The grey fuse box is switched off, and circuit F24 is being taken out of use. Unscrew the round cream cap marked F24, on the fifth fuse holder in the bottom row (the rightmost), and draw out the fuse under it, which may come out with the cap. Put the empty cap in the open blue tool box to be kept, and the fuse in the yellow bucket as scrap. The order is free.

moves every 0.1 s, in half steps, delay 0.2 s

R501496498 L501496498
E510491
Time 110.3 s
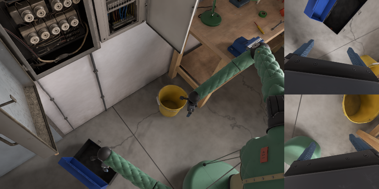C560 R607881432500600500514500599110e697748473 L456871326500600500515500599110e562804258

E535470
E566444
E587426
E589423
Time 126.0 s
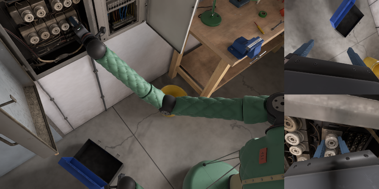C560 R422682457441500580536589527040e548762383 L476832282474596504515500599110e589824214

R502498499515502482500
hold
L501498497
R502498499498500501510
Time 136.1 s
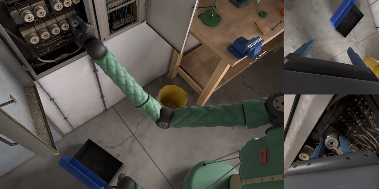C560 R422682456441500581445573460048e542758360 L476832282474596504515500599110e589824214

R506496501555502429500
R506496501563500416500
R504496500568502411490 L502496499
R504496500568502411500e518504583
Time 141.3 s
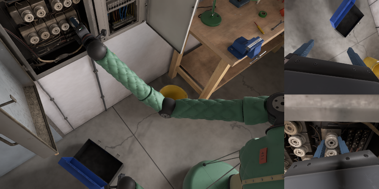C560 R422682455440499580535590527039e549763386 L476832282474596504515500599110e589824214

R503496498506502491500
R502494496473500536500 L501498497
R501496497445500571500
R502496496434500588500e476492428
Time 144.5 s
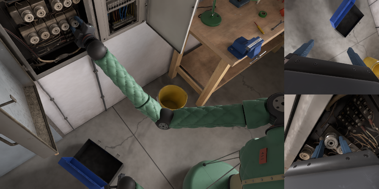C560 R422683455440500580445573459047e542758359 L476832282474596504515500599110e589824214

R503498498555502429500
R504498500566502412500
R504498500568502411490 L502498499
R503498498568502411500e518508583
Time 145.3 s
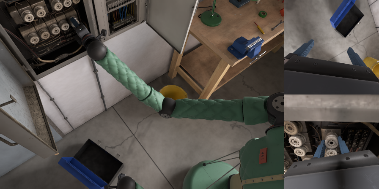C560 R423682455441500580535590526040e549763385 L476832282474596504515500599110e589824214

R506496491513500483500
hold
R504496495
hold
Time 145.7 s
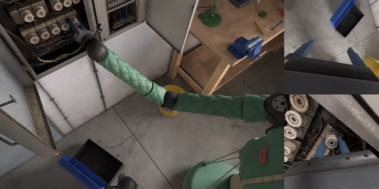C560 R423683454441499581560566545040e551763390 L476832282474596504515500599110e589824214

R503496498
hold
R506494494
R510494489
R512496485
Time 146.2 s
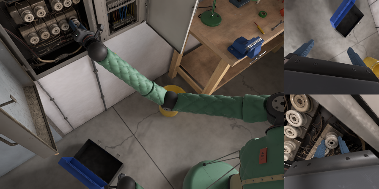C560 R423683454441499580560566545040e551763390 L476832282474596504515500599110e589824214

R512496485e499500498
R514494484e499500498
R514494484e500502496
R513496483
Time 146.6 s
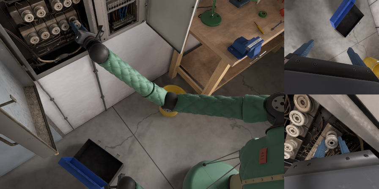C560 R425683451441499581560566545040e552765390 L476832282474596504515500599110e589824214

R513496483
R510496489
hold
hold
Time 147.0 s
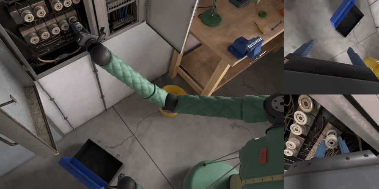C560 R428683448441499580560566545040e552767389 L476832282474596504515500599110e589824214

hold
hold
hold
R502494496
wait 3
E492504
E473515
E453525
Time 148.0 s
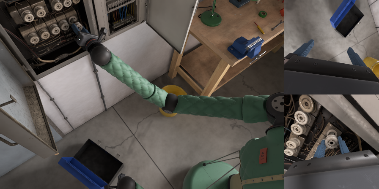C560 R428682448441499580560566545040e552767388 L476832282474596504515500599110e589824214

E447528
E461521
hold
hold
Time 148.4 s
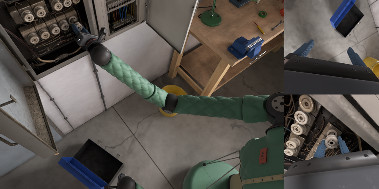C560 R428682448441499580560566545040e553767388 L476832282474596504515500599110e589824214

hold
hold
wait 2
R519496476
R534494455
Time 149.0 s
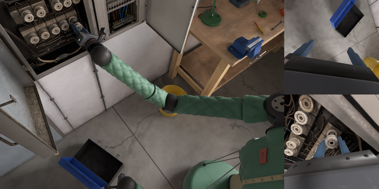C560 R428682448441499580560566545040e553767388 L476832282474596504515500599110e589824214

R540494447
R539494451
R524496468
hold
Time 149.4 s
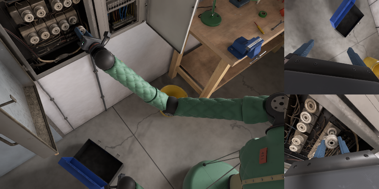C560 R433682441440499580560566545040e554771385 L476832282474596504515500599110e589824214

hold
hold
hold
R504500499 L501500499
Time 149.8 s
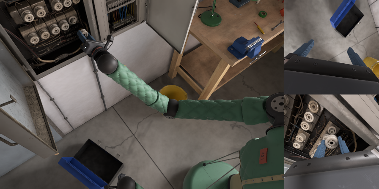C560 R436682437441499581560566545040e555773383 L476832282474596504515500599110e589824214

R503508497e499508504 L501508499e489508500
R503518497e496518504 L501520499e489518500
R501526499e496526501 L501528499e490528504
R503532500e496530499 L500532500e491534506
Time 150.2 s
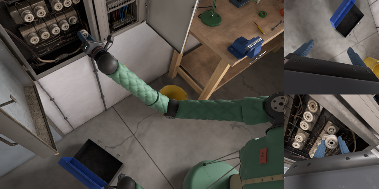C560 R436683437441499580560566545040e555775383 L476833282474596504515500599110e589825214

R503540500e499538499 L503540500e493538504
R504546499e500542497 L503548500e496540504
R503544497e500542497 L501546499e496540504
R503540497e499538499 L501540499e494538506
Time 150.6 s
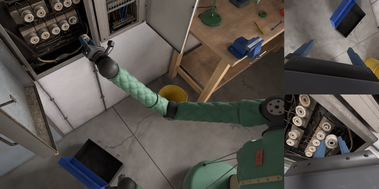C560 R436693437441500581560566545040e555785383 L476843282474596504515500599110e589835213

R501534499e496534499 L501536499e493538504
R503532500e496534499 L501536499e491538506
R504536499e497536500 L501536499e491538506
R503540497e499538499 L503538500e494538506
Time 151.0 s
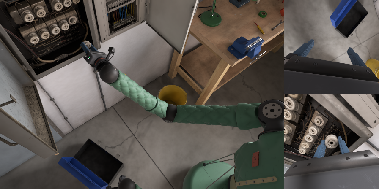C560 R436702437441499581560566545040e555792383 L476851282474596504515500599110e589842213

R501536499e496536499 L500538500e493538504
R501536499e496536499 L500538500e493538504
R504536499e497536500 L501536499e493538504
R504536499e497536500 L501536499e494538506
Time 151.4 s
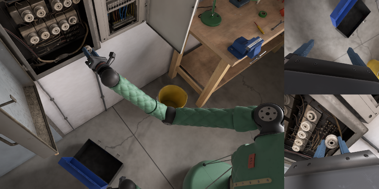C560 R436711437441499581560566545040e555801383 L476860282474596504515500599110e589851213

R503532500e496534499 L501536499e494538506
R501536499e497536497 L503538500e494538506
R503536497e497536500 L501536499e493536504
R503534497e497536500 L500536500e493538504
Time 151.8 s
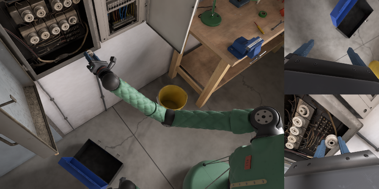C560 R436720437441499581560566545040e555810383 L476869282474596504515500599110e589860213

R503534500e496536499 L500536500e493538504
R501538499e499538499 L503538500e496540504
R501538499e499538499 L501538499e496540504
R503536500e499538499 L501538499e494540506
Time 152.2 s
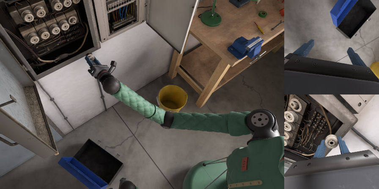C560 R436728437441499581560566545040e555819383 L476878282474596504515500599110e588868213

R504536499e499538499 L501538499e496538504
R503536497e499538499 L501538499e494538503
R501536499e499538499 L500538500e494538503
R501536499e497538500 L500536500e494538506
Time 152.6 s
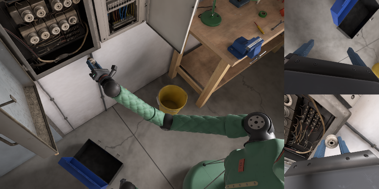C560 R436738437441499581560566545040e555828383 L476887282474596504515500599110e589877213

R501536499e497538500 L501536499e494538506
R503534500e497536500 L501534499e494538503
R503530500e496534499 L501530499e493538504
R503520497e494528500 L501522501e491534506
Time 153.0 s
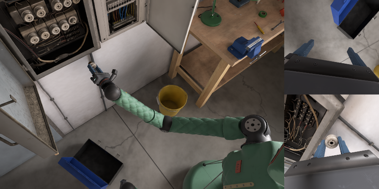C560 R436746437441499581560566545040e555837383 L476896282474596504515500599110e588886213

R503512497e494516500 L501514501e493520504
Re499506499 Le496506504
hold
hold
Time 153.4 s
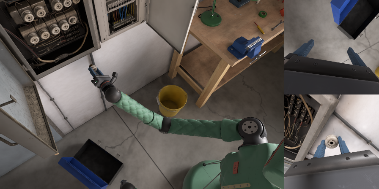C560 R436752437441499581560566545040e554843383 L476902282474596504515500599110e588894214

L501500499
hold
hold
R501500499 L501502499
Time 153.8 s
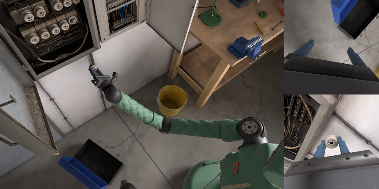C560 R436752437441499580560566545040e555843383 L476902282474596504515500599110e588893214

R501506499e497508500 L501508499e496510504
R501516499e497518500 L500516500e494520503
R501526499e497528500 L500526500e493528504
R503532500e499534499 L501532499e496534504
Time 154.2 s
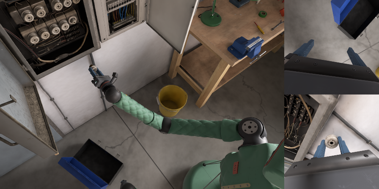C560 R436754437441499581560566545040e555845383 L476903282474596504515500599110e588896213

R503538500e500540497 L501540499e499540504
R501544499e501544499 L500546500e500540503
R503544497e501544499 L500544500e500540503
R504540499e501542499 L501542499e497540503
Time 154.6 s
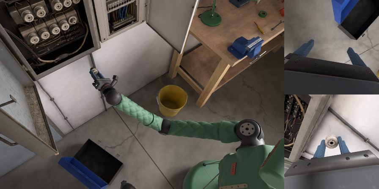C560 R436761437441500580560566545040e555852383 L476911282474596504515500599110e588902214

R503536500e499540499 L501538499e497540503
R501536499e499538499 L500538500e496540504
R501538499e499540499 L500538500e496540504
R501540499e500542500 L501540501e497540503
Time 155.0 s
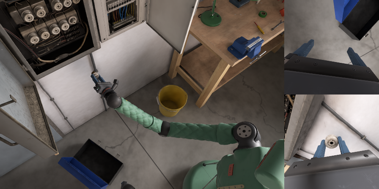C560 R436771437441499581560566545040e555861383 L476921282474596504515500599110e588911213

R501536499e499538499 L501536499e497538503
R501532499e499536499 L501534499e497538503
R501532499e497536500 L500534500e496538504
R503538500e500540500 L500538500e497540503
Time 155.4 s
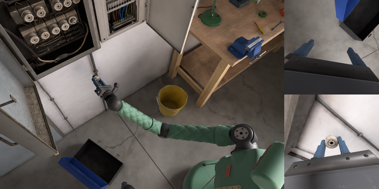C560 R436781437441499581560566545040e555872383 L476931282474596504515500599110e588922213

R503538500e500540500 L500538500e497540503
R501538499e499542499 L501540499e499540501
R503534497e499540499 L501538499e497540503
R503538497e499542499 L501540499e499542504
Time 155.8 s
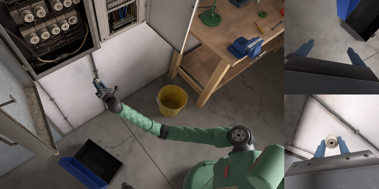C560 R436789437441500581560566545040e555879383 L476939282474596504515500599110e588929214

R501538499e500542500 L500538500e499540504
R501536499e499540499 L501536501e497540503
R503536500e499540499 L501536501e497540503
R503536500e499540499 L500538500e497540503
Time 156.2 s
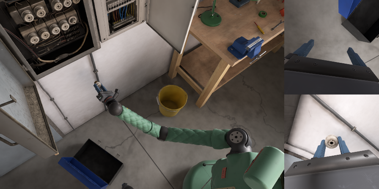C560 R436798437441499580560566545040e555888383 L476948282474596504515500599110e588938214

R501538499e500542500 L500540500e499540501
R501534499e499538499 L501536499e497540503
R501536499e499540499 L501538499e500540503
R501536499e500540500 L500536500e499540504
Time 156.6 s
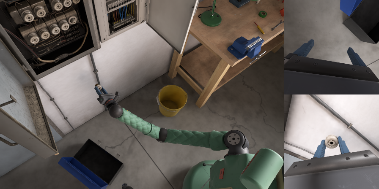C560 R436807437441499581560566545040e555897383 L476957282474596504515500599110e588947214

R501536499e500540500 L500536500e497538503
R503534500e500540500 L500536500e499540501
R503530500e497538500 L501532499e497540503
R501524499e494532500 L500524500e494538503
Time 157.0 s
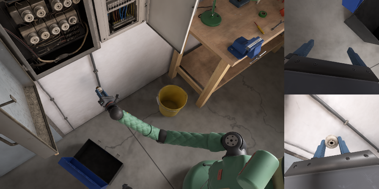C560 R436816437441499581560566545040e555906383 L476965282474596504515500599110e588956214

R501516499e497522500 L500516500e497526503
Le500510503
R503496500
hold
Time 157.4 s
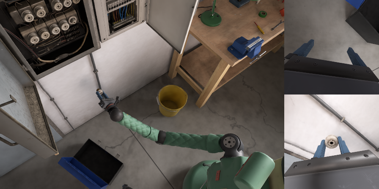C560 R436822437441500581560566545040e554913383 L476972282474596504515500599110e587963214

hold
hold
R503500497499500499500
R504520487499494493500
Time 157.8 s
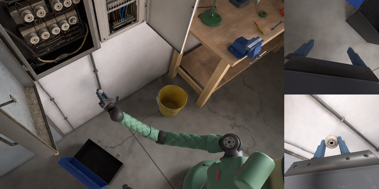C560 R436822437441499580560566545040e554913383 L476972282474596504515500599110e587963214

R504544476499488484500
R503568466499482479500
R502580456497478475500e533546499
R500586452497476472500e533544502
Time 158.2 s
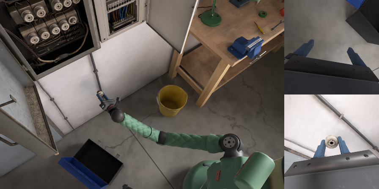C560 R436828434437504578562563547040e556916383 L476972282474596504515500599110e587963214

R499584453499476470500e530538502
R496586453499476470500e527534499
R495584452499476470500e524528499
R492584449499476470500e518524499
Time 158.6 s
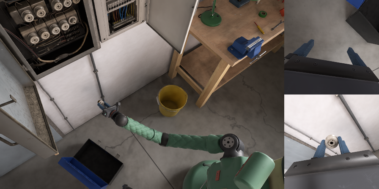C560 R436846424427519566565550557040e563925383 L476972282474596504515500599110e587963214

R490586448497476469500e517522497
R489580449499478470500e513516496
R489582446499476470500e511514494 L500498500
R489582446499476470500e509512494
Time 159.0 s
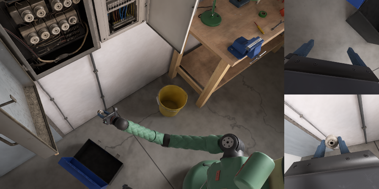C560 R434868412423540550563535570040e568931382 L476972282474596504515500599110e587963214

R489582446499476470500e506508494
R490580445499478470500
R490580445499478470500
R491582442500476469500
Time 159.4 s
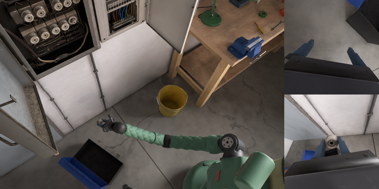C560 R431885402425555538557523579040e569933382 L476972282474596504515500599110e587964214

R492580443499476470500
R493580442499476470500
R495582441497476469500
R496580442499478470500
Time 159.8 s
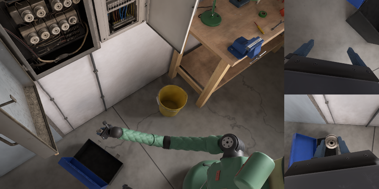C560 R429903390434571525547512588040e569934379 L476972282474596504515500599110e587963214

R498578441499478470500
R499578439499476470500
R502578439499476470500
R506582438499476470500
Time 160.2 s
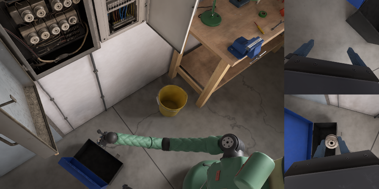C560 R427924375451586513530503595040e566932373 L476972282474596504515500599110e587963214

R507580439499476470500
R509578441497476472500
R512576438497478472500
R515580438499476470500
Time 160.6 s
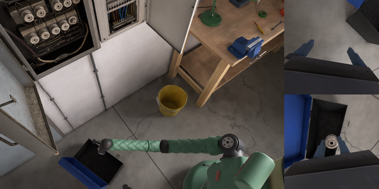C560 R428943361471596505512499599040e563929368 L476972282474596504515500599110e587963214

R516576439499476473500
R516562451499482479500
R512540466499488484500
R506520480497492491500
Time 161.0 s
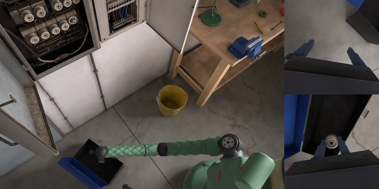C560 R431959349489599500496499600040e560927362 L476972282474596504515500599110e587963214

R501502496499498499500
R501496501
hold
hold
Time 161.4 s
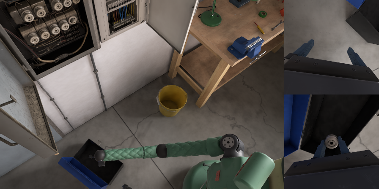C560 R432965344497600499490501599040e558925359 L476972282474596504515500599110e587963214

hold
R500498503
R499498504
hold
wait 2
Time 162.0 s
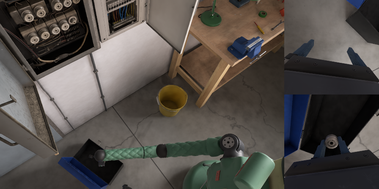C560 R432966345497600499490501599040e558925360 L476972282474596504515500599110e587963214

R503524500
R503556500
R503584500
R501598501
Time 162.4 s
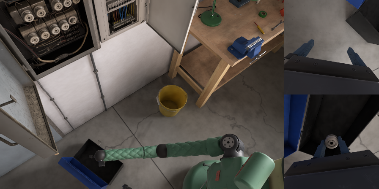C560 R432972345497600499490501599040e559926359 L476972282474596504515500599110e587963214

R501606501
R501598499
R501574499
R503542500
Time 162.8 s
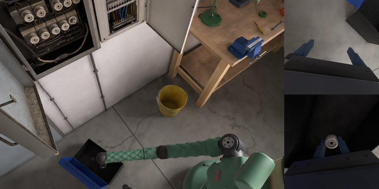C560 R432992345497600499490501599040e559927357 L476972282474596504515500599110e587963214

R501516501
hold
hold
hold
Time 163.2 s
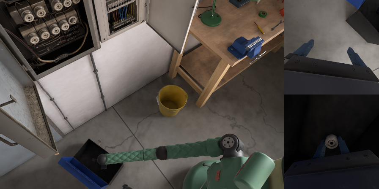C560 R432999345497600499490501599040e558926355 L476972282474596504515500599110e587963214

hold
R501500501
R501502501
R501504499
R501504499
R500506500
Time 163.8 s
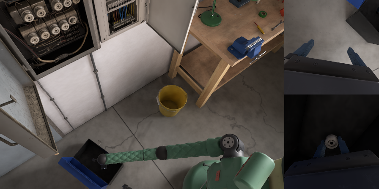C560 R432999345497600499490501599040e558926355 L476972282474596504515500599110e587963214

R501506501
R503504500
R503496500
hold
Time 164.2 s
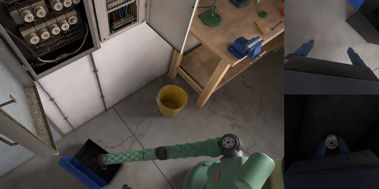C560 R432999345497600499490501599040e558925355 L476972282474596504515500599110e587963214

hold
hold
hold
hold
R500496500500500500516
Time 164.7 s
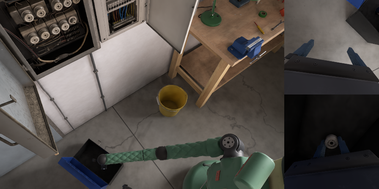C560 R432999345497600499490501599040e558925355 L476972282474596504515500599110e587963214

hold
R503496500
R503496500
hold
hold
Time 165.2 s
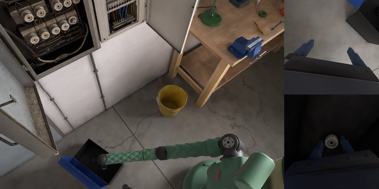C560 R432999345497600499490501599056e558925355 L476972282474596504515500599110e587963214

R501484499
R501456499
R501428501
R501402501
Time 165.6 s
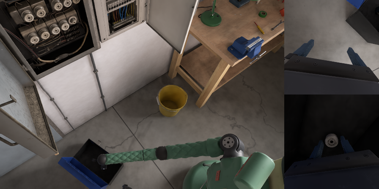C560 R432999345497600499490501599056e559926356 L476972282474596504515500599110e587963214

R500390500
R499386499
R500398500
R500418500
